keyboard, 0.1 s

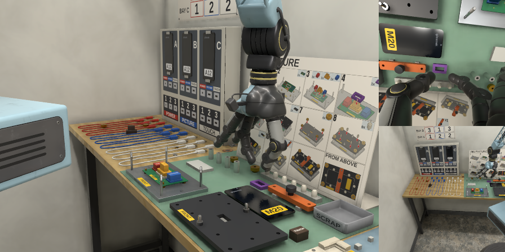R 162 280 836, -1 100 1, -53 -1 85, 27, tips 0 -26 176, 30 122 159, 0 24 178, -30 125 157. Base. Camera 350, 0 23 97, 100 0 0

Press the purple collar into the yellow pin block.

> d1 f2 x1
